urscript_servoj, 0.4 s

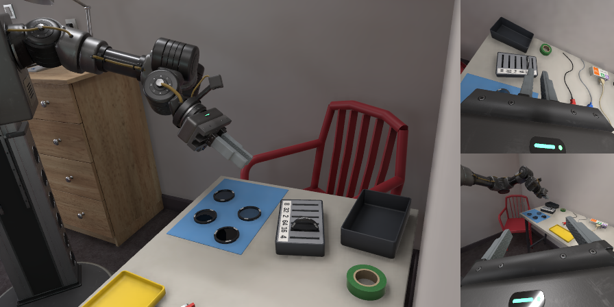R joints 54 35 -38 107 -52 20 -128, 520 -45 1068, 2 99 -12, 97 1 25, 110. L joints 46 59 -27 98 -73 -64 -41, 619 584 956, 64 50 -58, 69 -71 15, 15. Torso joints 680. Camera 1215 363 1260, -86 29 -42, 36 93 -10
servoj([0.9345, 0.6049, -0.6555, 1.8680, -0.9029, 0.3457, -2.2420]) # right
rq_move(0) # right
servoj([0.8098, 1.0279, -0.4730, 1.7041, -1.2817, -1.1203, -0.7236]) # left
rq_move(220) # left
set_torso([0.680])

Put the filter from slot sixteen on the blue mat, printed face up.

servoj([0.9222, 0.8839, -0.6317, 1.2951, -1.1115, -1.2168, -0.9036]) # left
